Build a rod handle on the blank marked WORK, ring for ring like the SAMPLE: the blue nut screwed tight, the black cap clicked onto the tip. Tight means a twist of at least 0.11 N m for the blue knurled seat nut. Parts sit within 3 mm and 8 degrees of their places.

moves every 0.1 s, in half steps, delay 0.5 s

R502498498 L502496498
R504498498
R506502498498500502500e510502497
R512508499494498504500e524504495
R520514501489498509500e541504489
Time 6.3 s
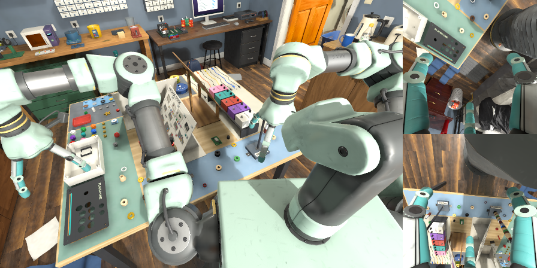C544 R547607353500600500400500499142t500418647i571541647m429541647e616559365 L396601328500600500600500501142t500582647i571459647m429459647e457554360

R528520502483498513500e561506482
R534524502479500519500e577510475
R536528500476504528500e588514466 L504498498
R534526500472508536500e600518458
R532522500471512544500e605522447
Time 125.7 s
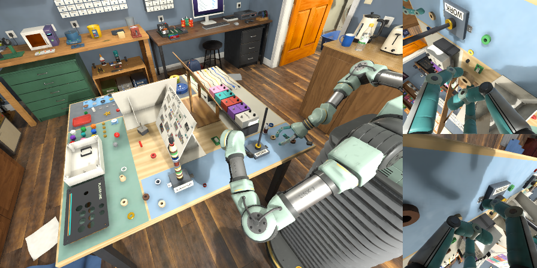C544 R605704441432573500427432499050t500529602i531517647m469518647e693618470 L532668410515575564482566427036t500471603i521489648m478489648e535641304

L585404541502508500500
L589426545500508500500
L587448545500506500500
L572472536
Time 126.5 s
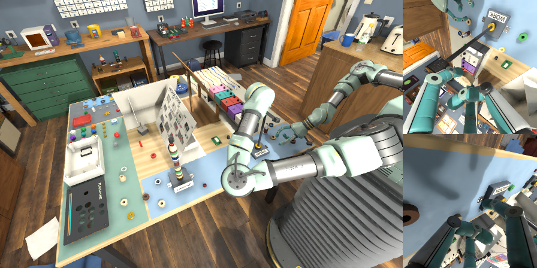C544 R605704441432573500427432499050t500529602i531517647m469518647e693618470 L559631423521576562476565428036t500471603i521489648m478489648e521622334

L508504502
L506502500
L504502500
L504502500
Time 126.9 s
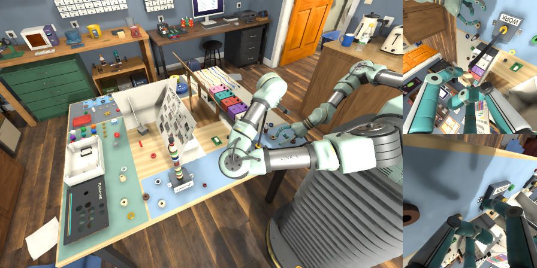C544 R605704441432573500427432499050t500529602i531517647m469518647e693618470 L568629428522575562475566429036t500471603i521489648m478489648e522622342

L502504500
L502504498
L502504498
hold
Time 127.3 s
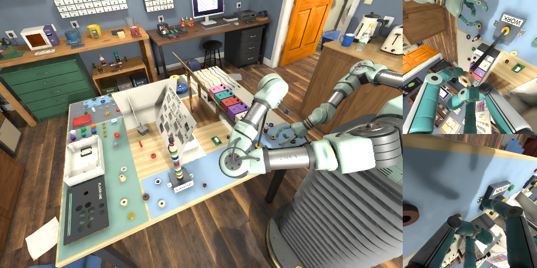C544 R605704441432573500427432499050t500529602i531517647m469518647e693618470 L569630428522575562475566429036t500471603i521489648m478489648e522624343

hold
hold
L506506502
L508516503
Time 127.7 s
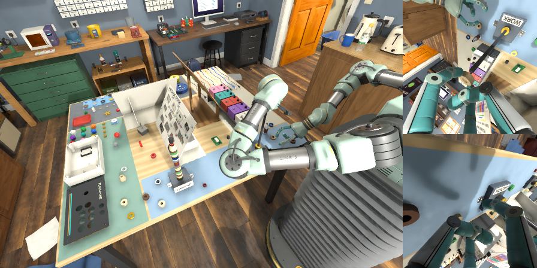C544 R605704441432573500427432499050t500529602i531517647m469518647e693618470 L569632428522575562475566429036t500471603i521489648m478489648e522625343

L508524503
L506528502
L504536500
L504548498
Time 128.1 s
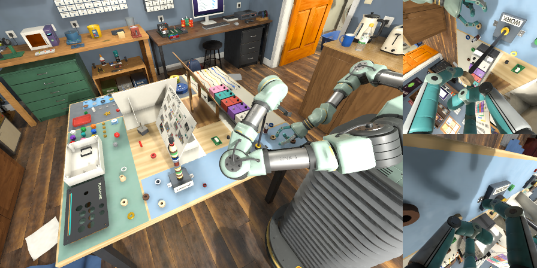C544 R605704441432573500427432499050t500529602i531517647m469518647e693618470 L568632428522575562475566429036t500471603i521489648m478489648e523625343

L504568498e521554481
L504586498e528568474
L502604498498500500500e536578470
L502614498e542582465
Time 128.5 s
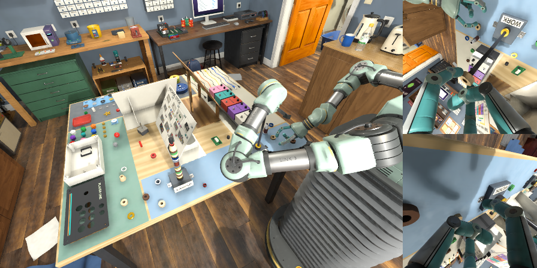C544 R605704441432573500427432499050t500529602i531517647m469518647e693618470 L569637429522575562475566429036t500471603i521489648m478489648e523628343

L504620498e548584463
L504622498500500502500e552582461
L504622498e556578462
L502620498e558572464
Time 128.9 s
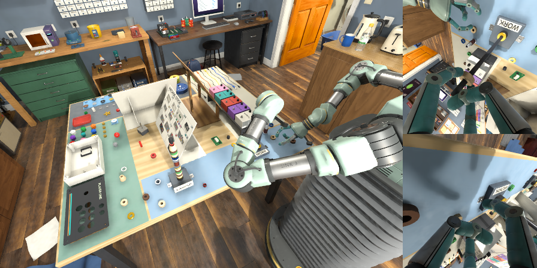C544 R605704441432573500427432499050t500529602i531517647m469518647e693618470 L569651429522575562475566429035t500471603i521490648m478489648e528639337

L502616498e558566468
L502608498
L502592498
L502574500
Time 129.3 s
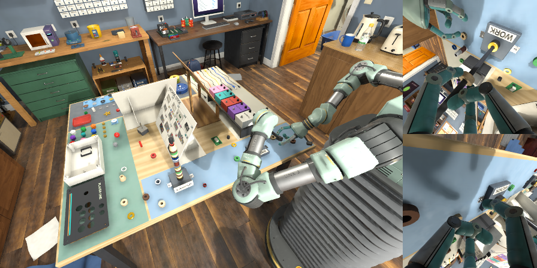C544 R605704441432573500427432499050t500529602i531517647m469518647e693618470 L569673429522576561475565429035t500471603i521490648m478489648e536653330

L502552500
L504536500
L504520498
hold
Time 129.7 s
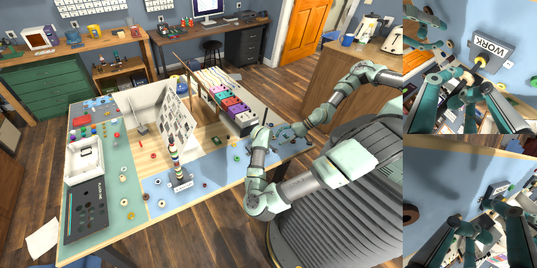C544 R605704441432573500427432499050t500529602i531517647m469518647e693618470 L569690429522576561475565429035t500471603i521490648m478489648e543661326

hold
hold
Li504498500m495497500
Li504498499m496498499
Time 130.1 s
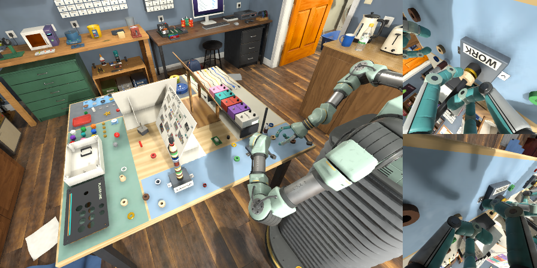C544 R605704441432573500427432499050t500529602i531517647m469518647e693618470 L569700429522576562475565429035t500471603i521490648m478489648e548666324

Li504498499m496498499
Li504497500m495497500
Li505496500m495496500
Li505496500m496496500
Li504497500
